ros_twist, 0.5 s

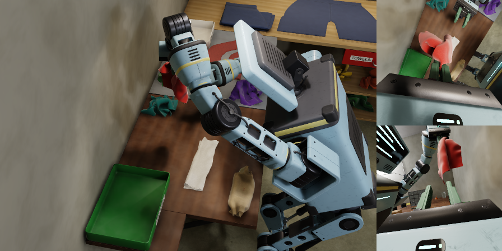R 499 -118 272, 0 88 48, 100 -1 2, 36. L 535 61 464, 6 -25 -97, -97 -23 0, 4. Base. Camera 260 1348 1387, 13 -74 -67, -98 -20 3

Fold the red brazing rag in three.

right_twist: {linear: {x: -0.006, y: 0.040, z: 0.012}, angular: {x: 0.15, y: 0.01, z: -0.04}}
right_gripper: {position: 0.036}
left_twist: {linear: {x: 0.001, y: 0.008, z: 0.012}, angular: {x: 0.00, y: 0.00, z: -0.40}}
left_gripper: {position: 0.001}
cmd_vel: {linear: {x: 0.000, y: 0.000}, angular: {z: 0.000}}
